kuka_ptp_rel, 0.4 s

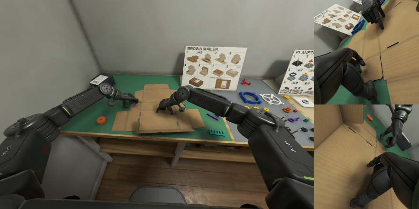R joints 68 29 -81 82 93 -54 -37, 539 -26 12, 1 1 -100, 16 99 2, 58, tips 13 -10 102, 13 84 105, 5 37 63, -8 34 56, -17 33 50. L joints 62 45 -71 74 106 -51 -52, 590 184 13, 5 -13 -99, -42 90 -14, 25, tips 13 -13 90, 13 -65 92, 5 -37 62, -9 -33 56, -18 -32 50. Torso joints 657. Base. Head 2 47. Camera 128 2 527, 68 2 -73, 4 -100 0

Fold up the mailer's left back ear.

R: PTP_REL {A1 0.03, A2 -0.08, A3 0.05, A4 -0.21, A5 0.13, A6 -0.09, A7 -0.15}
R: GRIP(43.3)
L: PTP_REL {A1 -0.02, A2 -1.56, A3 -1.17, A4 -1.38, A5 0.12, A6 0.94, A7 -0.66}
L: GRIP(25.6)
SET_base({forward 0.0, left 0.1, turn_left 0.05})
